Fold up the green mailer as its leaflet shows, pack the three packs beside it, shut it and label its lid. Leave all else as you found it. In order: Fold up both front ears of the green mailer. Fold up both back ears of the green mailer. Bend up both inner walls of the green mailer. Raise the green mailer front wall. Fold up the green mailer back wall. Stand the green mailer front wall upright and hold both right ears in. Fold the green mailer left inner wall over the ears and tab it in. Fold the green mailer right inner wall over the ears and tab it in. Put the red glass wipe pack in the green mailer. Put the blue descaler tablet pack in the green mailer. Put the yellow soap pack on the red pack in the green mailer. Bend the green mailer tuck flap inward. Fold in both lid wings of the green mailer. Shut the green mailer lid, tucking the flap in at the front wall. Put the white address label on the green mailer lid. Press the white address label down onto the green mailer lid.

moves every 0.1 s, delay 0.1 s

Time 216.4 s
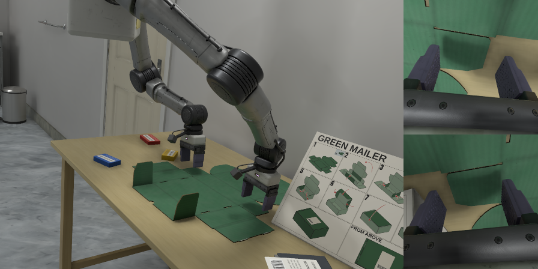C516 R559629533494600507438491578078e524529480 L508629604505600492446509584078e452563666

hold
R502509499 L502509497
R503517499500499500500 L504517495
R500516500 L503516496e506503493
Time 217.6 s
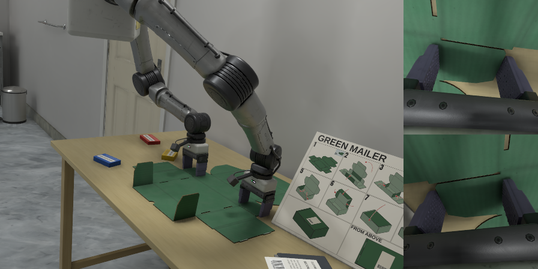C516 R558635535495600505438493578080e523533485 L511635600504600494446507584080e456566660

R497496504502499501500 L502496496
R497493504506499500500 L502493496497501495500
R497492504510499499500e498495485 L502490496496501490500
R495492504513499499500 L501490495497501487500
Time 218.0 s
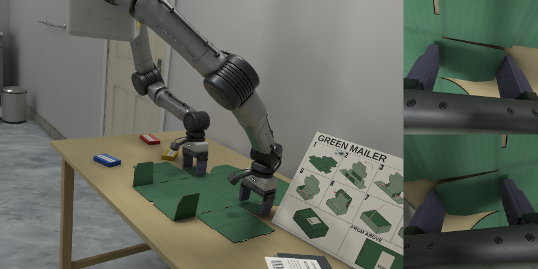C516 R558632535497599512438488577080e522532481 L511633600510599492446512583080e453565662

R495491505515498498500 L502490495497501485500
R495491506515500497500 L502490495497500484500
R496492507514501497500 L503490495498499485500
R496495506510501498500 L503493495498499491500
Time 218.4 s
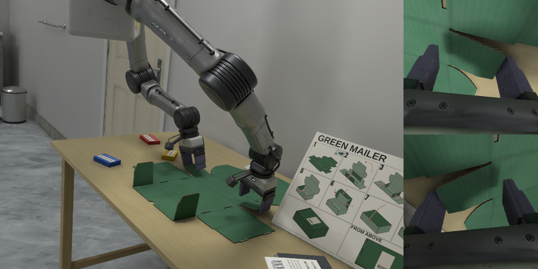C516 R557628535501595531438476575080e519531472 L511629599531595492449523583080e446565664

L503497496498500496500
L503498496
hold
L502499496
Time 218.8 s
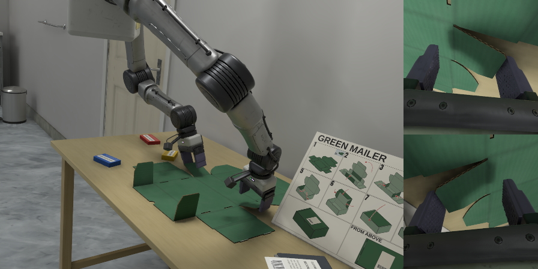C516 R557628535503594534438475575080e518532470 L511628599533594492449525582080e445565664

R497500505 L502499496
R496496507505502502500 L504496496496498497500
R496492509508505504500 L505491495493495494500
R495488510510506506500 L506486493491494492500
R494483512511505507489 L508482491490494492489
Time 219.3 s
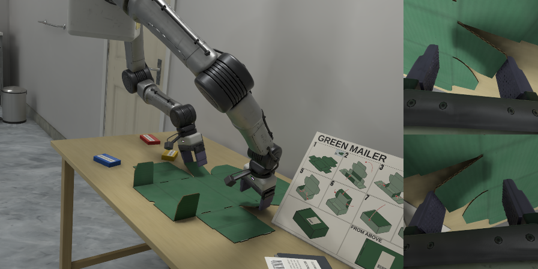C516 R557625537502592540443469576079e517532468 L512625599538592490446532578079e442565664

R490480514507500505500 L509480486493499495500e503499501
R486480518503495503482 L512480480496505499482
R483487522499491504500 L515486477496509503500
R482496523496491507474e512497517 L515495475495509505473
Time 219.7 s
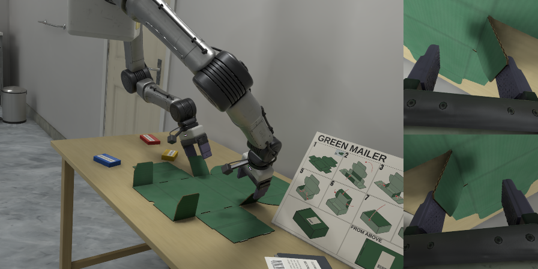C516 R552617543495588547444459572072e518530467 L517617592542589481449541576073e447565663

R482506525495494509500e512502525 L516505475494506508500
R484514524494498510491 L517514476493502510500
R486521521493500509500 L516521480493500509500
R489525517494500508500 L512525485494500507500
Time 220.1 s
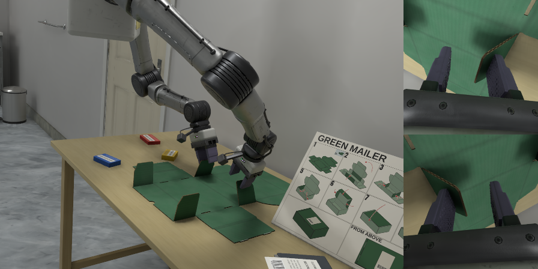C516 R544621554480590538445458572050e521533480 L524621581530591470449542575051e458567655

R492523511 L507523491497500504500
R496517505 L503516495
R500502498501500499500 L498502500501500499500
R504488493502500498500 L494488506502500498500
